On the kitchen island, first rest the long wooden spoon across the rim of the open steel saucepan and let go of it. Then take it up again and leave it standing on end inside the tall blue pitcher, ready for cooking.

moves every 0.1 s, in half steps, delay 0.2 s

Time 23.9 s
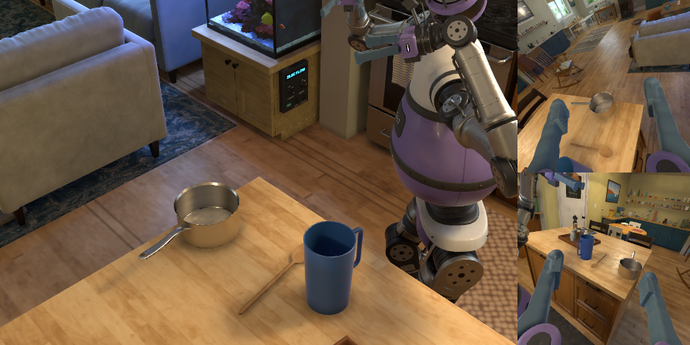C537 R554697697472507404405512528100e586761790 L552670585409529529534511593100e629710518

hold
L496504495500498500500
L489512489499492498493
L476526477500484494500
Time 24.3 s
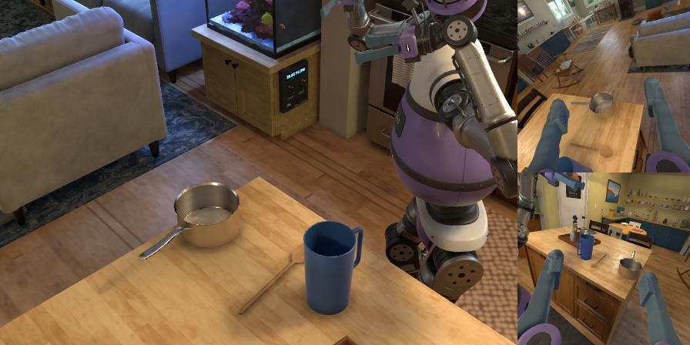C537 R554697697472507404405512528100e586761790 L552671584409529529533511594100e629711518

L462540463501476491493
L449556451502468489500
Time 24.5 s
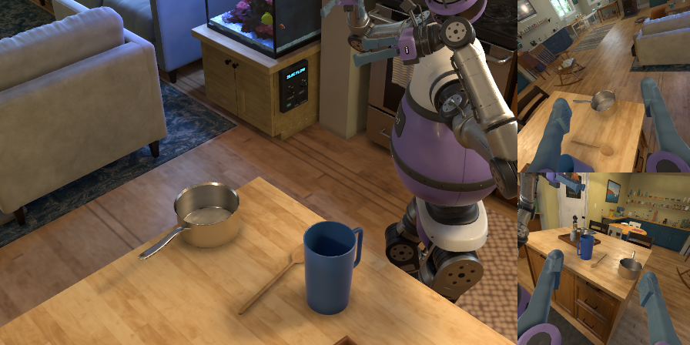C537 R554697697472507404405512528100e586761790 L549673582408531524528511595093e629711518

L442564443502460489494
L438568438504456488500
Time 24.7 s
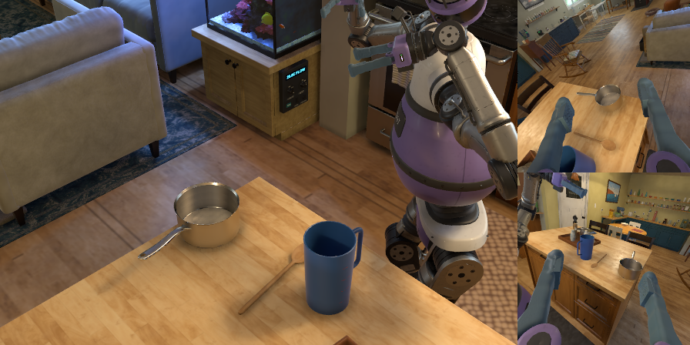C537 R554697697472507404405512528100e586761790 L544679577407535513517509598086e627712518

L440568437504456488493
L441572439504458488500
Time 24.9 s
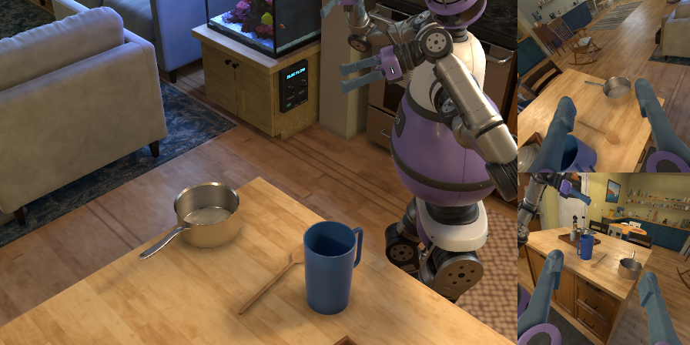C537 R554697697472507404405512528100e586761790 L537687570408539499502507600080e627710518

L443574440506458487494
L446578441507460489500
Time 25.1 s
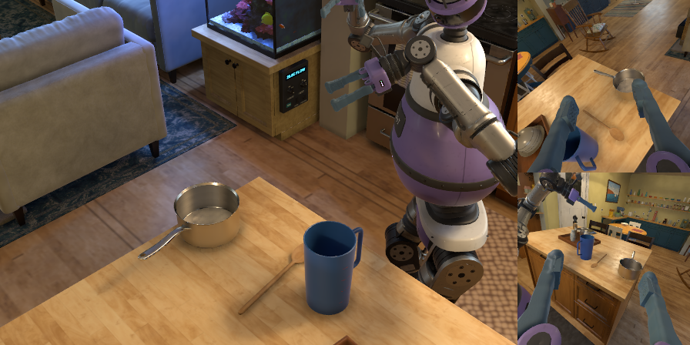C537 R554697697472507404405512528100e586761790 L530695563411544485486506599073e628706519

L448584447507462489495
L451592450507462491500
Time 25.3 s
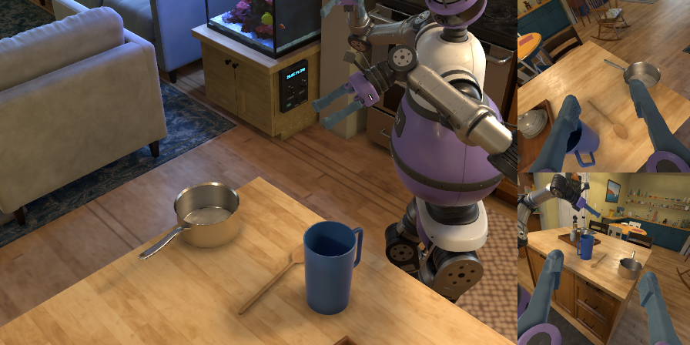C537 R554697697472507404405512528100e586761790 L524703557417548473471505596067e627701521

L457596454506464493495
L464602460506470493500
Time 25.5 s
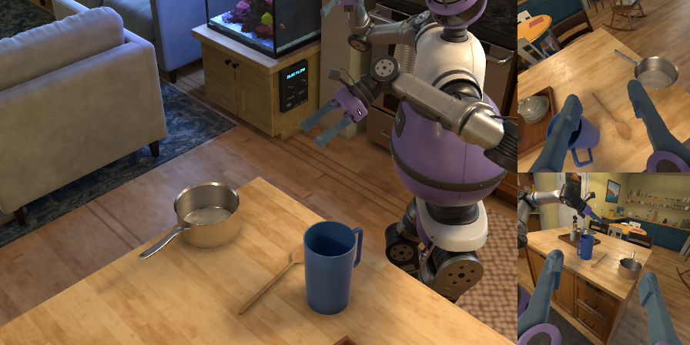C537 R554697697472507404405512528100e586761790 L519713551423552462458503591062e623695522

L468606465506472493496
L473610469507476495500
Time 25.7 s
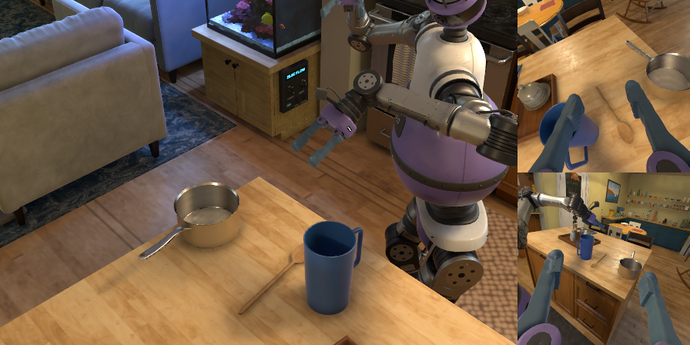C537 R554697697472507404405512528100e586761790 L515724547430555455448503585057e618693524

L478614476506480498497
L484616480506482498500
